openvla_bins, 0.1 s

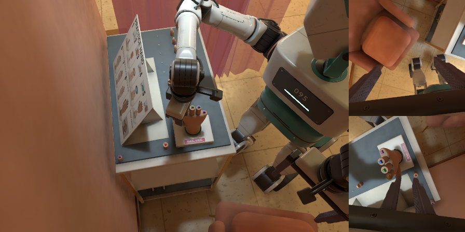R 23 4 827, -1 40 92, -40 84 -37, 28. L 307 194 644, 1 46 89, -60 -71 38, 128. Base. Camera 1742, -1 -46 -89

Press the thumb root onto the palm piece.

120 139 139 129 135 151 75 128 128 128 128 128 128 255 128 128 128
